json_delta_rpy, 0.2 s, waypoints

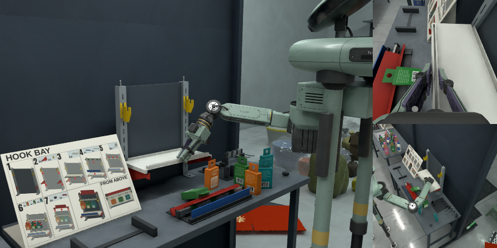R 746 65 150, 5 69 -72, 100 -3 4, 16. Base. Camera -328 1067 575, 71 -68 -19, -69 -72 0

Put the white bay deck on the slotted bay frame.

{"arm": {"position": {"x": 0.5, "y": 1.9, "z": -4.9}, "rotation": {"roll": -1.1, "pitch": -1.1, "yaw": 0.1}, "grip": 0.00}}
